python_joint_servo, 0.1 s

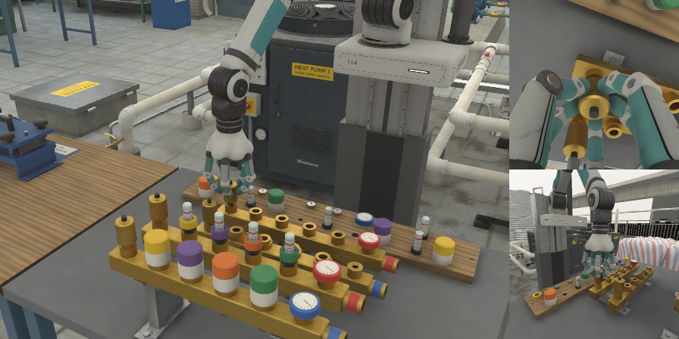R joints 16 53 86 0 41 -71, 637 -168 135, 0 0 -100, 58 82 0, 29, tips 0 -21 146, 20 -7 147, 15 17 146, -12 20 147, -22 -6 146. Torso joints 868. Base. Camera 1520 390 712, -78 -43 -45, -49 87 0
arm.servo_j([0.283, 0.921, 1.507, -0.003, 0.709, -1.235])
arm.gripper.move(0.029)
arm.move_thumb(0.000, -0.021, 0.146)
arm.move_index(0.020, -0.007, 0.147)
arm.move_middle(0.015, 0.017, 0.146)
arm.move_ring(-0.012, 0.020, 0.147)
arm.move_little(-0.022, -0.006, 0.146)
torso.move(0.868)
base.move(0.000, 0.000, 0.000)

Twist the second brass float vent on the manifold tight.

arm.servo_j([0.287, 0.920, 1.506, 0.007, 0.710, -0.783])
arm.gripper.move(0.014)
arm.move_thumb(0.000, -0.012, 0.142)
arm.move_index(0.005, -0.001, 0.139)
arm.move_middle(0.005, 0.007, 0.140)
arm.move_ring(-0.004, 0.006, 0.140)
arm.move_little(-0.007, -0.002, 0.140)
